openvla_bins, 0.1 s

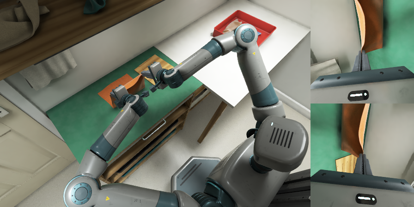R -62 -167 959, -55 -22 80, -38 -79 -48, 2. L -215 -49 888, -55 -23 80, 38 79 49, 2. Base. Camera 903, 0 -52 -85

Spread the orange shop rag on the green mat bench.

133 136 132 127 128 126 0 133 136 131 127 129 128 0 128 128 128
